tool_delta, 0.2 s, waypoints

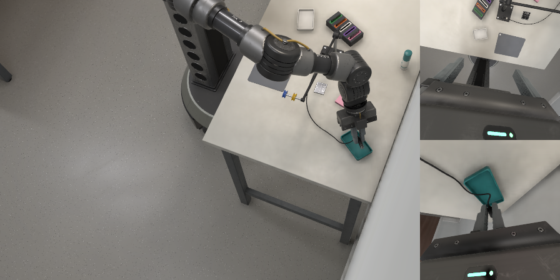R 214 1651 697, 10 91 -40, 96 1 26, 11. L 30 1315 1156, 0 100 0, -45 0 -90, 110. Camera 1712, -15 91 40, 99 16 0

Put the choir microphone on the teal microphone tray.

R511501518499499500497 L500500500
